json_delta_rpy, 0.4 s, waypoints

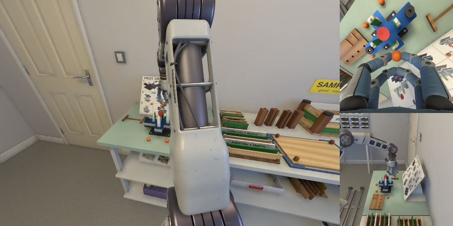R 732 -407 178, 0 -1 -100, 98 -22 1, 15, tips 18 -14 146, 18 17 146, -18 5 143, -18 -4 143. Base. Head -52 31. Camera 295 119 511, 52 -68 -51, -79 -61 0

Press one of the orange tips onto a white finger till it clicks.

{"arm": {"position": {"x": 1.1, "y": 12.2, "z": -9.1}, "rotation": {"roll": 0.4, "pitch": 0.3, "yaw": 4.0}, "grip": 0.00, "thumb": {"thumb_x": 0.0, "thumb_y": 25.0, "thumb_z": -13.0}, "index": {"index_x": 0.0, "index_y": -38.0, "index_z": -21.0}, "middle": {"middle_x": 0.0, "middle_y": -25.1, "middle_z": -15.1}, "ring": {"ring_x": 0.0, "ring_y": 25.0, "ring_z": -16.0}}, "base": {"forward": 0.1, "left": 0.1, "turn_left": 0.0}}
